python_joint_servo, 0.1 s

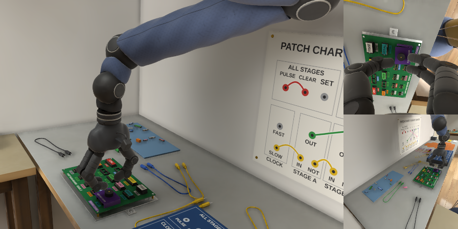R joints 76 68 -114 139 -66 -33 14, 385 -335 67, 4 2 -100, -78 62 -2, 28, tips 0 -26 159, 15 25 160, -15 24 160. Torso joints 840. Camera -346 -635 507, 94 18 -30, 20 -98 4
arm.servo_j([1.320, 1.180, -1.985, 2.431, -1.147, -0.573, 0.246])
arm.gripper.move(0.028)
arm.move_thumb(0.000, -0.026, 0.159)
arm.move_index(0.015, 0.025, 0.160)
arm.move_middle(-0.015, 0.024, 0.160)
torso.move(0.840)

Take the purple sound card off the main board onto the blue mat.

arm.servo_j([1.316, 1.185, -1.984, 2.431, -1.138, -0.580, 0.236])
arm.move_thumb(0.000, -0.026, 0.158)
arm.move_index(0.015, 0.024, 0.160)
arm.move_middle(-0.015, 0.025, 0.160)
